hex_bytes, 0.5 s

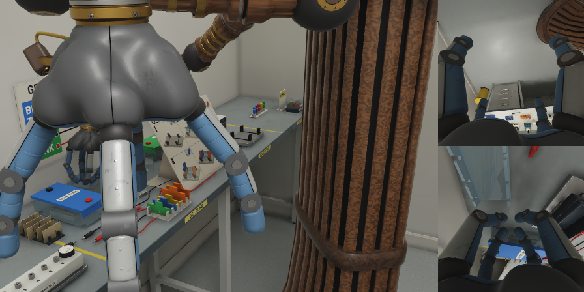R -498 641 1405, -14 97 -21, 49 -12 -87, 30, tips 0 -25 179, 25 0 179, 0 25 179, -25 0 179. L -81 203 336, 0 100 0, -15 0 99, 195, tips 0 110 179, 110 0 179, 0 -110 179, -110 0 179. Base. Camera 702, -1 35 94, 100 2 0

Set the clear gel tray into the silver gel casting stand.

96E5F45987E08147A0D898008008008008008008008008008008008007FE8057FD800800800000800800800800800800800800800800800800800800800
